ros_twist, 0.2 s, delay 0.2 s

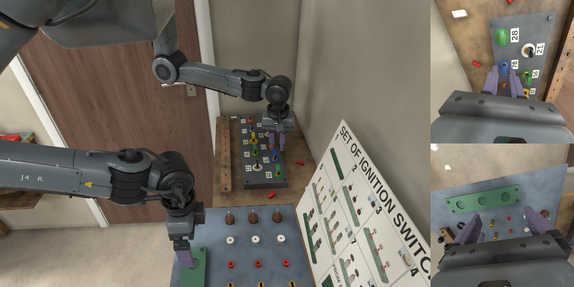R 90 -237 108, 0 0 -100, 0 100 0, 94. L 350 141 76, 2 2 -100, -96 28 -1, 22. Base. Camera 211 -603 652, -8 80 -59, 99 2 -10

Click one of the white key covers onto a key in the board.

right_twist: {linear: {x: 0.000, y: 0.000, z: 0.000}, angular: {x: 0.00, y: 0.00, z: 0.00}}
right_gripper: {position: 0.094}
left_twist: {linear: {x: 0.016, y: -0.056, z: 0.000}, angular: {x: 0.09, y: -0.05, z: -1.09}}
left_gripper: {position: 0.022}
cmd_vel: {linear: {x: 0.000, y: 0.000}, angular: {z: 0.00}}
